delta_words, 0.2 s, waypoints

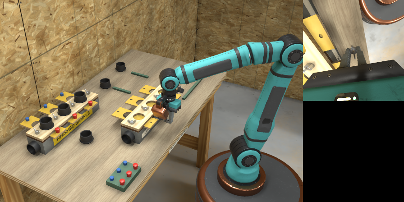R 74 1079 1446, 0 100 -1, 84 -1 -54, 19. Base. Camera 1157, 0 56 83, 100 1 0

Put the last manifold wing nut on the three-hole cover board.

R right 2 up 51 away 46 cw 4 close 19 B500500500
